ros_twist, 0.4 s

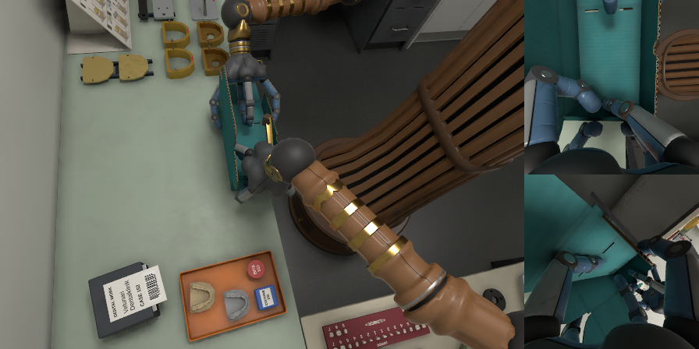R 595 -76 883, -1 80 -59, -1 59 80, 34, tips 0 -34 179, 74 0 179, 0 20 179, -84 3 179. L 598 99 892, 4 -34 -94, -74 -64 20, 0, tips 0 -11 172, 34 0 132, 4 -30 127, -29 6 127. Base. Camera 743 398 1624, -19 -37 -91, -97 20 12

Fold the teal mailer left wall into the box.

right_twist: {linear: {x: 0.001, y: -0.001, z: 0.000}, angular: {x: 0.00, y: 0.00, z: 0.00}}
right_gripper: {position: 0.048}
right_thumb: {thumb_x: 0.000, thumb_y: 0.000, thumb_z: 0.000}
right_index: {index_x: 0.000, index_y: 0.000, index_z: 0.000}
right_middle: {middle_x: 0.000, middle_y: 0.000, middle_z: 0.000}
right_ring: {ring_x: 0.000, ring_y: 0.000, ring_z: 0.000}
left_twist: {linear: {x: 0.001, y: 0.000, z: -0.008}, angular: {x: 0.62, y: -0.02, z: 0.00}}
left_gripper: {position: 0.004}
left_thumb: {thumb_x: 0.000, thumb_y: 0.014, thumb_z: 0.010}
left_index: {index_x: 0.000, index_y: 0.000, index_z: 0.000}
left_middle: {middle_x: -0.006, middle_y: -0.005, middle_z: 0.006}
left_ring: {ring_x: -0.010, ring_y: -0.012, ring_z: 0.011}
cmd_vel: {linear: {x: 0.000, y: 0.000}, angular: {z: 0.003}}
